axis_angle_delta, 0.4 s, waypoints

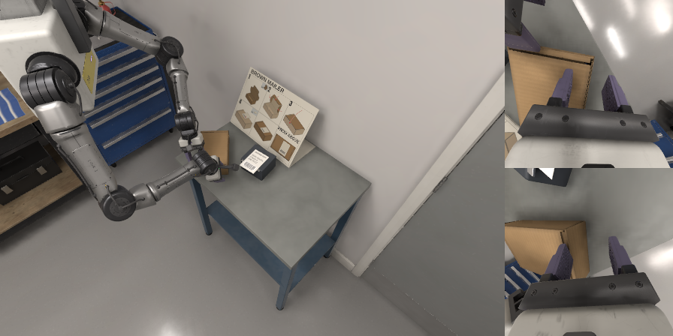R 455 -224 917, 31 34 -89, -10 -92 -38, 60. L 372 -127 931, 7 -40 -91, -96 22 -17, 50. Base. Camera 412 -1005 1949, 14 59 -79, 97 -25 -1

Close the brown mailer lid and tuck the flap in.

right position: -0.2 0.0 -0.5; rotation: -0.98 0.00 -0.20 1.0; gripper: 6.0
left position: -0.2 0.0 -0.6; rotation: 0.50 0.87 0.00 0.4; gripper: 5.0
base: 0.0 0.0 0.0
